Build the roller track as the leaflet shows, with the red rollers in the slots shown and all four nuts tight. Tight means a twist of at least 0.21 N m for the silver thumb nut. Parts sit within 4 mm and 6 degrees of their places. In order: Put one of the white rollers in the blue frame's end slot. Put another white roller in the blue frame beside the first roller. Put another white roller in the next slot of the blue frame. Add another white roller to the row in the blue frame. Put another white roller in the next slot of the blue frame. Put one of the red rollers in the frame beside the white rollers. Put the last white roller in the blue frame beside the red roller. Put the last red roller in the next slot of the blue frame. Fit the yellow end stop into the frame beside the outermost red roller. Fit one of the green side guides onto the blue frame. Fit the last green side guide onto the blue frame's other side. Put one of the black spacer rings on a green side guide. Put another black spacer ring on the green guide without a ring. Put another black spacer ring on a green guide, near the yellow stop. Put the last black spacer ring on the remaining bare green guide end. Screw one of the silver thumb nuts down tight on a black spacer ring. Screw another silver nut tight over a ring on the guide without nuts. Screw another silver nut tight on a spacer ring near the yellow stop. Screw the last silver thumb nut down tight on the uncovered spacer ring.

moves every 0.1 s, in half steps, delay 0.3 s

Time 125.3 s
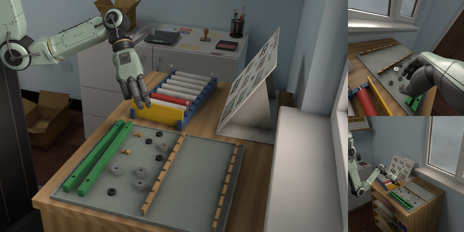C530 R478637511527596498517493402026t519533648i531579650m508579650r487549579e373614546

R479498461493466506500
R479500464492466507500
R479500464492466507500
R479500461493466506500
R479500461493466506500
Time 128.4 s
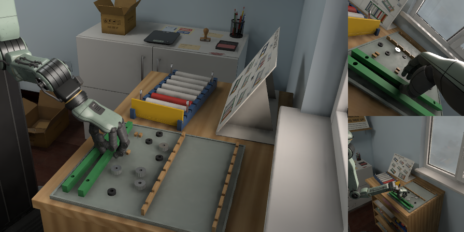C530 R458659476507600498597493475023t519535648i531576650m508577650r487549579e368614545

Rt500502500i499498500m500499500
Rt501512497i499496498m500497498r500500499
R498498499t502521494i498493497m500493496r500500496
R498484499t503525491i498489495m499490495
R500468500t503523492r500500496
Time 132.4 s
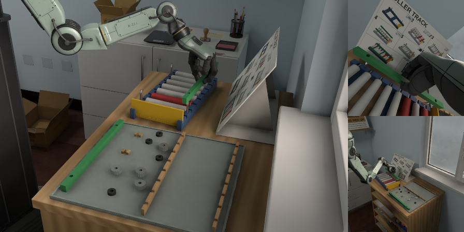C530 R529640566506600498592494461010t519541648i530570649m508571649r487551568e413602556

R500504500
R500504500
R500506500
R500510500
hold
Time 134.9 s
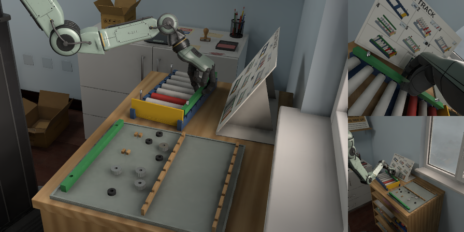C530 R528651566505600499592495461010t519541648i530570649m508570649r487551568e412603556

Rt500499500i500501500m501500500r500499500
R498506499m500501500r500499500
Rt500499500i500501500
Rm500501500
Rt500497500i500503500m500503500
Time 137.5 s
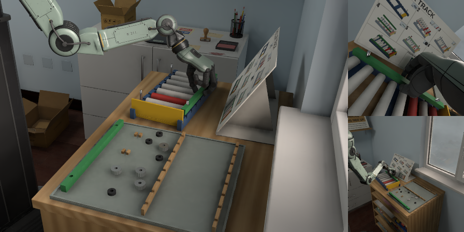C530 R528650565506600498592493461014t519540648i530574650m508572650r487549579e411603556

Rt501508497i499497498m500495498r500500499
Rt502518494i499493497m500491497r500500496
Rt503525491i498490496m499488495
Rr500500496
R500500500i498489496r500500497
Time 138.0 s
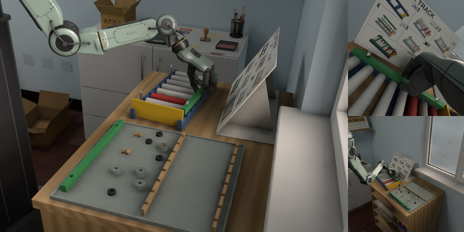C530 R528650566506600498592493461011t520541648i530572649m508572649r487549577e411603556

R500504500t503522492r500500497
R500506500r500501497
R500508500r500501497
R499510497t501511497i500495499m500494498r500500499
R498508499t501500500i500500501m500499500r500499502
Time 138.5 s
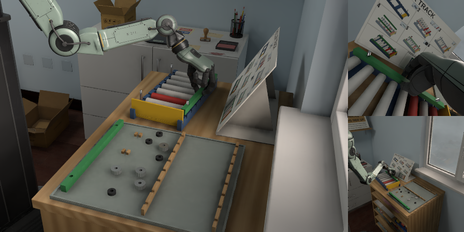C530 R528651566507600498592493461010t519542648i530572649m508571649r487549572e412603556

Rt500499500i500501500m500501500
R499508497
Rt500499500i500501499m500501500
Rm500501500
R500500500t500496500i500504500m500505500
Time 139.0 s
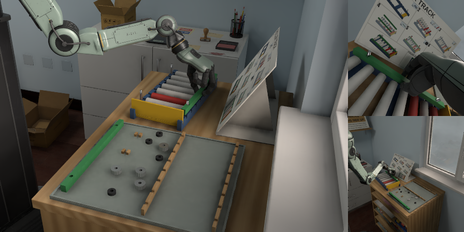C530 R528651566506600498592493461014t519540648i530573650m508573650r487549573e411604556

Rm500504500
Rt500496500r500500501
R500500500m500501500r500500504
Rt500498500i500501500m500501500r500500505
Rr500500504
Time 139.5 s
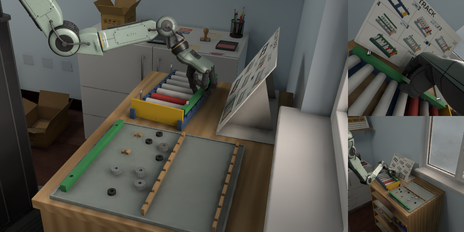C530 R528652566506600498592493461023t519535648i530577650m508578650r487548574e411604556

R499500502r500500503
hold
R500500500i500501500
hold
hold
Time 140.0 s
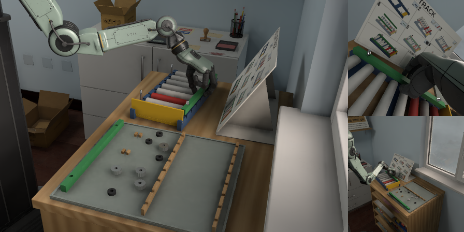C530 R528652566506600498592493461025t519534648i530579650m508578650r487548580e411604556

R501500498
hold
R499500497
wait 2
R500496500
R501494503
R501494503
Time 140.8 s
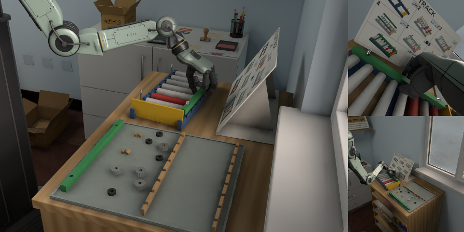C530 R528652565506600498592493461025t519534648i530579650m508578650r487548580e411604556

R500494500
hold
hold
Rm500498500
Rt500504500i500496500m500495500
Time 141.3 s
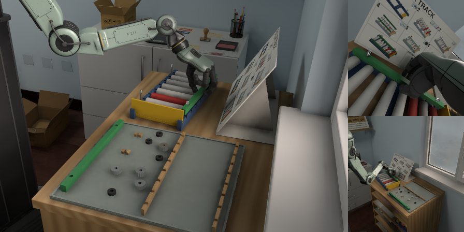C530 R528650565506600498592493461025t519534648i530579650m508578650r487548580e411603556

Rt500507500i500493500
Rt500509501i500491501m500495500
Rt500503500i500496500m500495500
Rt500499500i500499500m500499500
Rt501508497i499496498m500496498r500500499
Rt502518494i499492497m500493496r500500496
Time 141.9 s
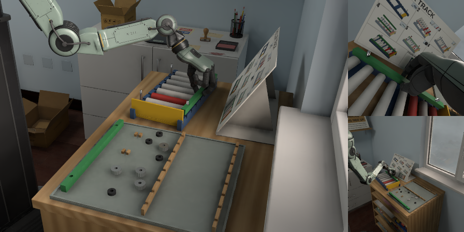C530 R528650565506600498592493461014t519539649i531572650m508572650r487548580e411603556

Rt503524491i498489496m499490495
R499502502r500500496
R500504500t503523492i498488496m499489496r500500497
R500506500m500489495r500500497
R500508500t502517495i499491497m500492497
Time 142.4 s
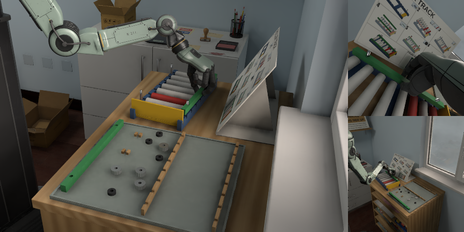C530 R528651566506600498592493461010t519542648i530571650m507571649r487548575e411603556

Rt501506498i500497499m500497499r500500501
Rt500500499i500501500m499500500r500500502
Rt500499500m499501500
Ri500501500m500501500
Rt500499500i500501500m500501500
Rt500498500i500503500m500503500
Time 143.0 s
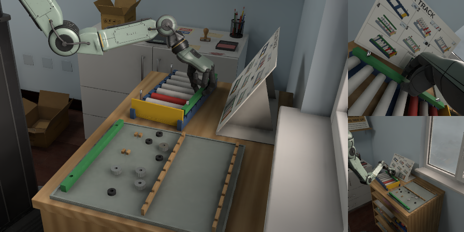C530 R528651566506600498592493461014t519540648i530573650m507572650r487548574e412603556

Rt500496500i499504500m500504500
hold
R501500498i500503500m500503500r500500503
Rt501498500i501502500m501502500r500500504
hold
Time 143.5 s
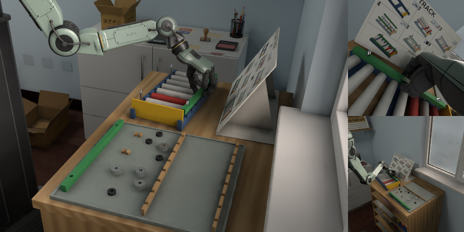C530 R528652566506600498592493461020t519537648i530576650m507576650r487548575e411603556

Rt501499501r500500502
Rt500499501
Rr500500501
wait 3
R498500504
hold
hold
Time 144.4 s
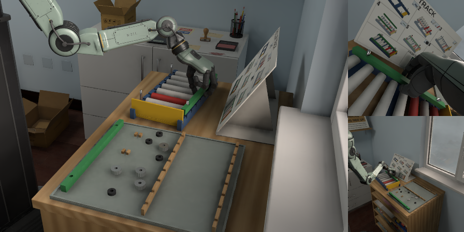C530 R528652565506600498592493461026t519533649i530578650m508578650r487548579e411603556

hold
R501498498t500504500i500497500m500497500
R501496498t500506500i500493500m500495500
Rt500506500i500495500m500495500
Rt500505500i500495500m500495500
R500496500498500495500t500505500i500495500m500495500
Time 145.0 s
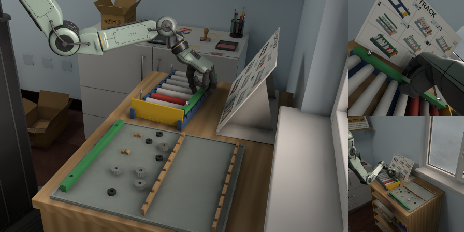C530 R528652566506600498592493461022t519535649i530577650m508577650r487548579e411603556

R499494502495500491500t500505498i500498499m500498499
R500496500t501515495i499494498m499495497r500500497
Rt502522491i498491496m499492495r500500496
R503502499
R501504498t503523492i498489496m500491496r500500497
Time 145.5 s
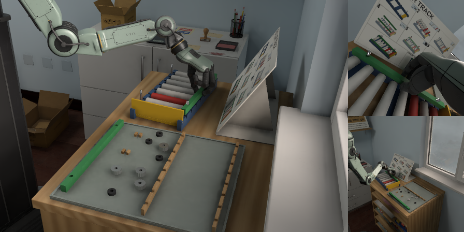C530 R528651566510599496592489461013t519540649i531572650m508572650r487548579e410604556

R501506498r500500497
R501508498t503524491r500500497
R500506500m499491496r500501497
R500504500t502518494i499492497m499493497r500500498
R500502500t501506498i500497499m500497499r500500501
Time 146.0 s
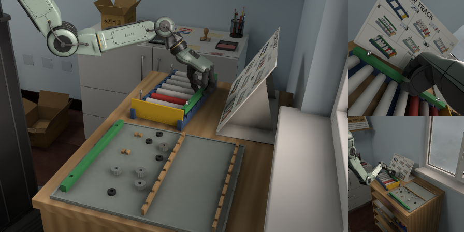C530 R528652566510599496591489461011t519541648i530571649m508571649r487549574e410604556

Rt500499500i500501500m501500500
Rm500501500
Rt500499500
R499498502i500501500m500501500
Rt500498500i500503500m500503500
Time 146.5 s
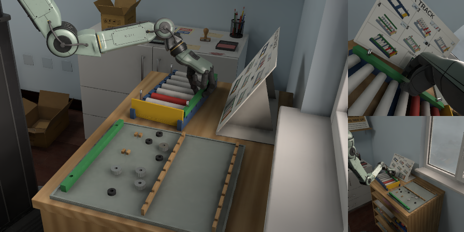C530 R528653566510599496591489461014t519539648i530572650m509572649r487549573e410604556

Rt500494500i500506500m500505500r500500502
Rt500495500i500505500r500500504
Rt500499500i500501500m500501500r500500505
Rt500498500i500502500m500503500r500500504
Rt500497500i500503500
Rt500497500
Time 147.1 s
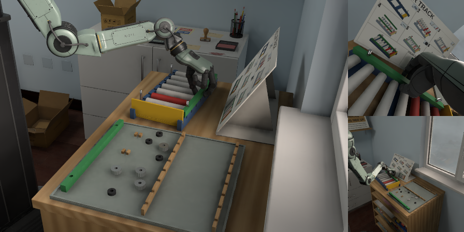C530 R528652566510599495591489461025t519534648i530578650m508578649r487549577e410604556

Rr500500501
hold
hold
R498476499
R496450494
R482438478
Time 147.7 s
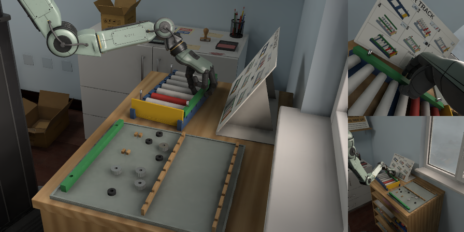C530 R528652566510599496591489461030t519532648i530581650m508580649r487549580e410604556

R462440458
R444458440502498501500
R432480428501496503500t500501500i500499500m500499500
R429494425t501502500i501500500m499500500
R429498425499498502500t501508498i500497499m500497499r500500498
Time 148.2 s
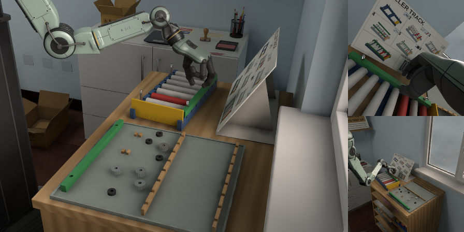C530 R521638558511599496592489462030t519532648i530581650m508580649r487549580e403607552

R429500425499496502500t500501500i500498500m500499500r500499500
R429502425t500503500m500498500r500500499
R428502424501498503500t501508498i499496499m500496499r500500497
R430502423501498503500t500498501i500501501m500501501r500500501
R430502423499498502500i500501501m500502501
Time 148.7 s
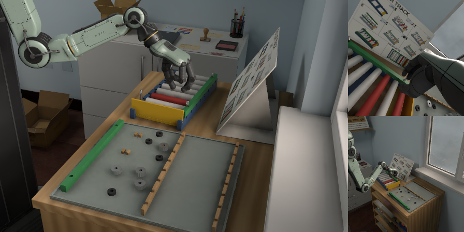C530 R503637539510599497593489465024t520536648i530579649m508578649r487548579e385612546

R429500425499498502500i501502501
R429500425499498502500
R429500425498498504500
R430502423
R430502423499498502500
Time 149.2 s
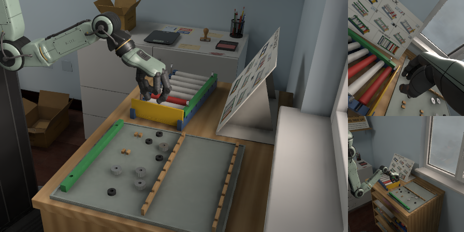C530 R481637515509600498594490467026t519534649i531579650m508579650r487548580e369614546

R431500426499498502500
R429502425500498504500
R429508425
R433518426499498502500
R445540439499498502500
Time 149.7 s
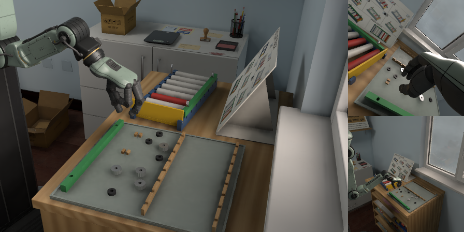C530 R461637494508600498595492469026t519534649i531579650m508579650r487548580e364614549

R460558454
R478560476
R494550495
R500528500
R500508500
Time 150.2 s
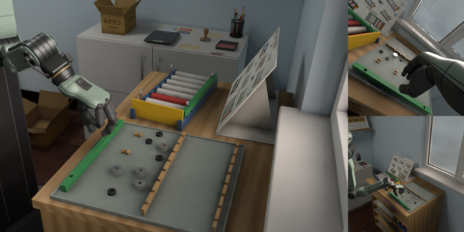C530 R448647480508600499595492471026t519534649i531579650m508579650r487548580e364613552

R500500500
hold
R500500500
R496506503
R494514504
R495520502
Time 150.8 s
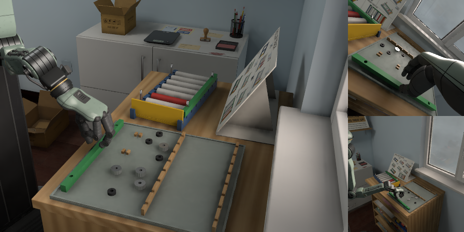C530 R448652480507600498595493471026t519534649i531579650m508579650r487548580e363613553

R497524501
R500526500
R500522500t500503500i500497500m500498500
R500514500t500506500i500494500m500495500
Rt500506500i500494500m500495500
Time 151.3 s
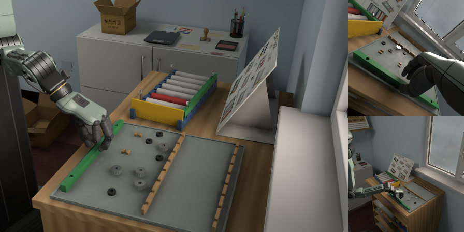C530 R447658480507600498595493470026t519534649i531579650m508579650r487548580e362613554

Rt500506500i500494500m500495500
Rt500506500i500495500m500495500
Rt500502499i500498499m500500499
Rt501511497i499495498m500497498r500500498
R502502501t502518493i498492496m500493496r500500496
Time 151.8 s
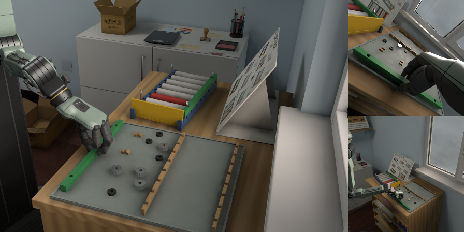C530 R447659480507600498595493470014t520539649i531572651m508572650r487548580e362613554

R502488501t502522492i498489496m499491496
R500472500t502523492i498488496m499490496r500500496
R500460500t503523492r500500497
R500452500i498488496r500500497
R501432503r500501497
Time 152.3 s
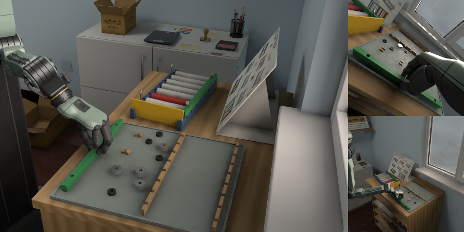C530 R447657480507600498595493470011t519542648i531571650m508572649r487548576e362613554

R507416514501502503500
R519426544t503522492r500501497
R531446574500502500500
R534468587r500501497
R533482589
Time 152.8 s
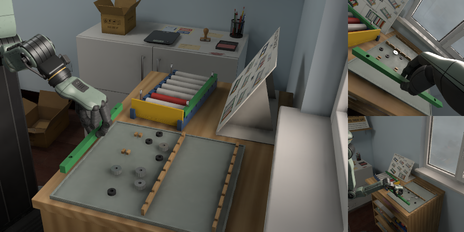C530 R449638485506600498595494469010t519542648i531571650m508572649r487549571e363613552

R535492585503502499500
R534498582t503521492r500502499
R532500582501502498500
R533500584
R534500587
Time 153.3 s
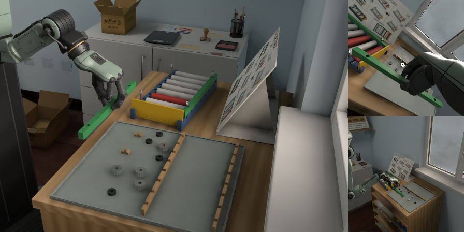C530 R458634509506600498594494467010t519542648i531571650m508572649r487551568e355613553

R533500584503500499500
R532500582503502499500
R535498585
R537498590502502501500
R539500596
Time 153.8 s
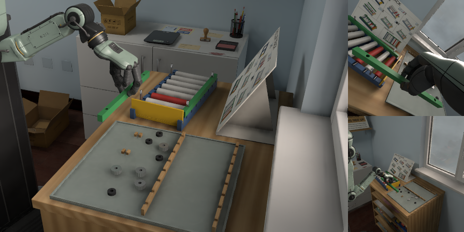C530 R467634530506600497594493466010t519542648i531571650m508571649r487552567e355613547

R538500598
R540500598501502498500
R540500598
R537500599502502501500
R538502598
